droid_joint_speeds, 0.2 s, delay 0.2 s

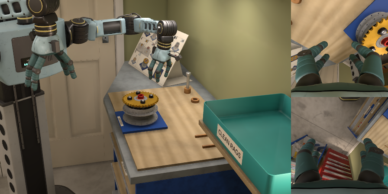R joints 132 17 -126 49 -47 102 114, 560 -191 372, 0 0 -100, 0 100 0, 112, tips 19 -66 131, 19 66 131, -19 66 131, -19 -66 131. L joints 78 82 -69 100 -85 107 -56, 400 428 172, -16 -5 -99, 25 -97 1, 56, tips 19 36 131, 19 -36 132, -19 -35 131, -19 35 131. Torso joints 717. Base. Camera 1507 -716 785, -66 63 -41, 69 72 0

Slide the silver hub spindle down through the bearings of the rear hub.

[0.00, 0.00, 0.00, -0.01, 0.00, 0.00, 0.00, 0.00, 0.000, 0.000, 0.000, 0.000, 0.000, 0.000, 0.000, 0.000, 0.000, 0.000, 0.000, 0.000, -0.04, 0.11, 0.07, -0.62, -0.22, -0.01, -0.76, 0.49, 0.000, 0.000, 0.000, 0.000, 0.000, 0.000, 0.000, 0.000, 0.000, 0.000, 0.000, 0.000, 0.000, 0.000, 0.000, 0.00]
